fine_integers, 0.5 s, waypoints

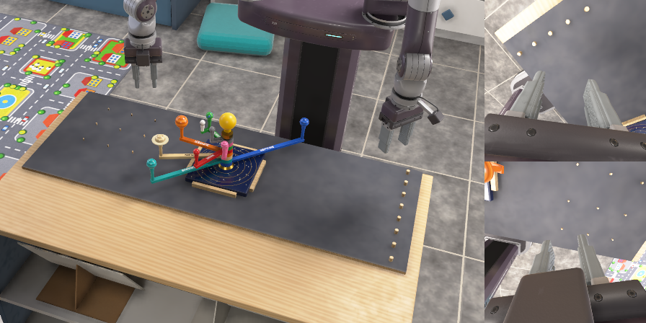R 376 -380 180, 0 0 -100, 41 -91 -1, 35. L 381 289 179, 0 0 -100, 76 -66 0, 54. Base. Camera 1635 268 1156, -72 -21 -67, -32 95 5
37583,-38049,18037,-30670,-6568,39,3464,38064,28893,17888,-28567,-13032,-67,5408,0,0,0

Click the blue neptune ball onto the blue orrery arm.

done
